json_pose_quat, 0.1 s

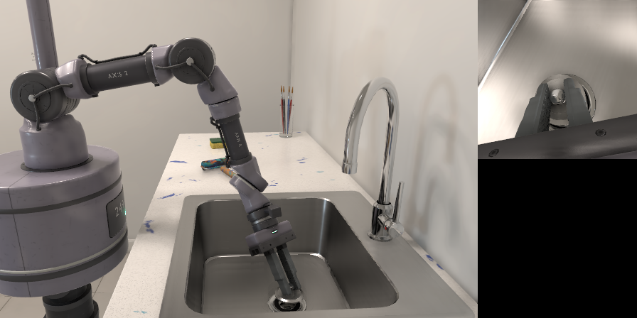R 578 -153 789, 33 -49 -81, -82 -57 0, 20. Camera 421 -885 1331, 5 95 -30, 100 -6 -1
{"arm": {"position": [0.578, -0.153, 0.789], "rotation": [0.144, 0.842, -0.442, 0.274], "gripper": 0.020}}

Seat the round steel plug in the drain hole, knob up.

{"arm": {"position": [0.576, -0.153, 0.771], "rotation": [0.145, 0.841, -0.444, 0.274], "gripper": 0.000}}
